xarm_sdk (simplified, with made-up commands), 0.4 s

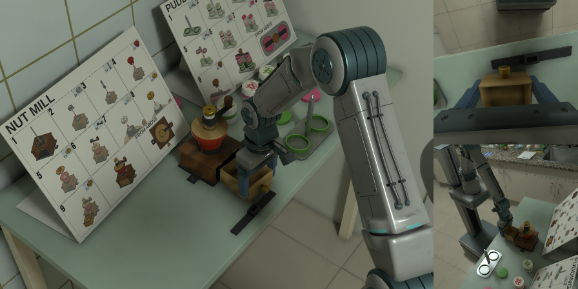R 538 -153 41, -1 0 -100, -7 100 0, 86. Camera -113 550 1095, 54 -47 -70, -67 -74 -1
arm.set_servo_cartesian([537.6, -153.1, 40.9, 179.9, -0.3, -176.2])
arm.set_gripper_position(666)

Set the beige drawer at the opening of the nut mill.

arm.set_servo_cartesian([544.6, -151.3, 40.7, 180.2, 0.0, -176.7])
arm.set_gripper_position(588)
